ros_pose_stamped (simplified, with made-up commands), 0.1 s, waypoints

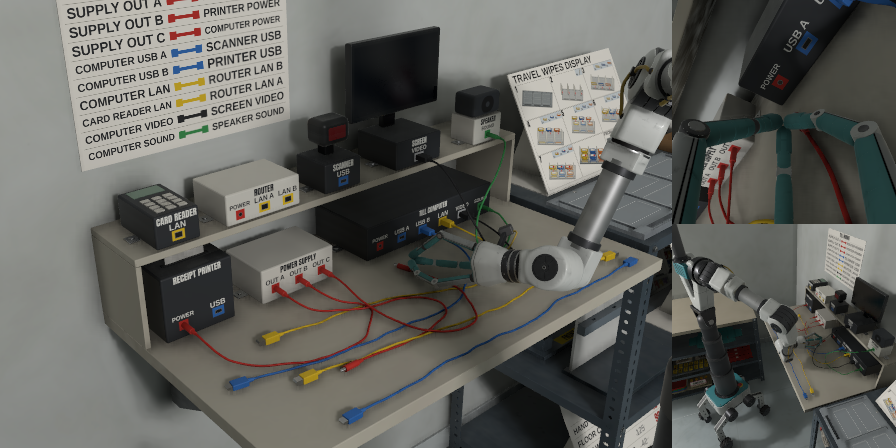R 502 -503 883, 93 -26 -25, -24 6 -97, 2, tips 0 -8 199, 6 3 199, -6 3 200. Base. Camera 107 860 1621, 35 -84 -42, -93 -38 -1
pose: {position: {x: 0.5018, y: -0.5028, z: 0.8827}, orientation: {x: -0.480, y: 0.627, z: -0.491, w: 0.369}}
gripper: {position: 0.0019}
thumb: {thumb_x: 0.0000, thumb_y: -0.0083, thumb_z: 0.1994}
index: {index_x: 0.0062, index_y: 0.0029, index_z: 0.1994}
middle: {middle_x: -0.0060, middle_y: 0.0035, middle_z: 0.1998}
base: {forward: 0.0000, left: 0.0000, turn_left: 0.000}

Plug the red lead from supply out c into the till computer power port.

pose: {position: {x: 0.4939, y: -0.5007, z: 0.9020}, orientation: {x: -0.480, y: 0.629, z: -0.488, w: 0.369}}
gripper: {position: 0.0014}
thumb: {thumb_x: 0.0000, thumb_y: -0.0085, thumb_z: 0.1995}
index: {index_x: 0.0056, index_y: 0.0030, index_z: 0.1996}
middle: {middle_x: -0.0055, middle_y: 0.0034, middle_z: 0.1996}
base: {forward: 0.0000, left: 0.0001, turn_left: 0.000}
